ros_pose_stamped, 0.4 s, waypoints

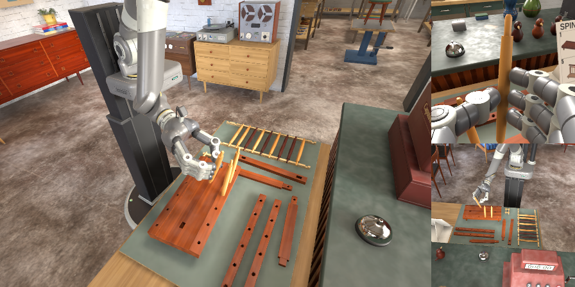R 594 -247 1072, 91 -16 -38, -20 -98 -7, 7, tips 0 -15 175, 30 16 177, 0 15 177, -30 15 178. Base. Camera 856 -586 1500, -45 63 -64, 83 55 -5
pose: {position: {x: 0.5943, y: -0.2472, z: 1.0723}, orientation: {x: 0.824, y: -0.103, z: 0.556, w: 0.030}}
gripper: {position: 0.0075}
thumb: {thumb_x: 0.0000, thumb_y: -0.0153, thumb_z: 0.1745}
index: {index_x: 0.0303, index_y: 0.0155, index_z: 0.1774}
middle: {middle_x: 0.0000, middle_y: 0.0155, middle_z: 0.1775}
ring: {ring_x: -0.0303, ring_y: 0.0151, ring_z: 0.1778}
base: {forward: 0.0000, left: 0.0000, turn_left: 0.000}

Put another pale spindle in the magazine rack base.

pose: {position: {x: 0.6171, y: -0.3039, z: 1.0176}, orientation: {x: 0.770, y: -0.028, z: 0.636, w: 0.043}}
gripper: {position: 0.0000}
thumb: {thumb_x: 0.0000, thumb_y: 0.0080, thumb_z: 0.1633}
index: {index_x: 0.0303, index_y: 0.0004, index_z: 0.1711}
middle: {middle_x: 0.0000, middle_y: -0.0002, middle_z: 0.1715}
ring: {ring_x: -0.0303, ring_y: -0.0008, ring_z: 0.1712}
base: {forward: 0.0000, left: 0.0000, turn_left: -0.001}
